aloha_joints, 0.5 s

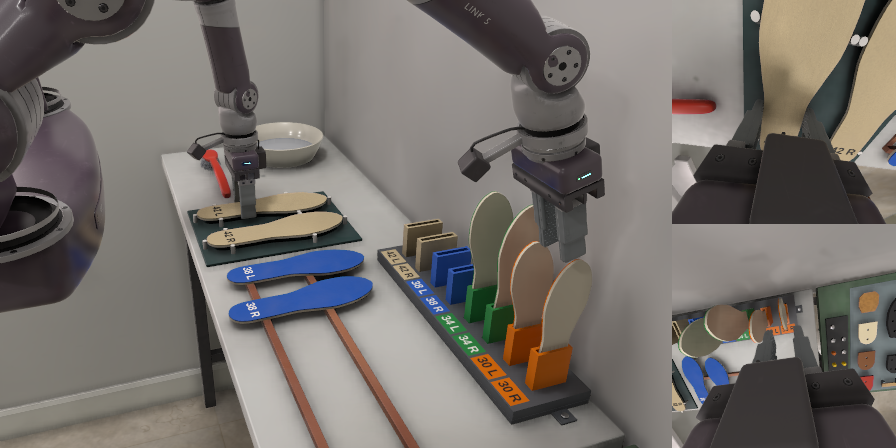R joints 7 48 16 60 3 41 -10, 638 -254 236, 27 0 -96, 0 -100 0, 28. L joints 31 69 1 99 1 11 -32, 405 393 28, 1 0 -100, -1 -100 0, 56. Torso joints 806. Base. Camera 169 -790 598, 30 84 -46, 94 -34 0
[0.538, 1.197, 0.012, 1.729, 0.021, 0.194, -0.567, 0.59, 0.128, 0.836, 0.280, 1.042, 0.060, 0.712, -0.168, 0.30, 0.806, 0.000, 0.000, 0.000]

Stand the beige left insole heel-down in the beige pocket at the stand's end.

[0.538, 1.199, 0.012, 1.728, 0.020, 0.194, -0.566, 0.55, 0.128, 0.837, 0.276, 1.039, 0.059, 0.723, -0.167, 0.30, 0.805, 0.000, 0.000, 0.000]
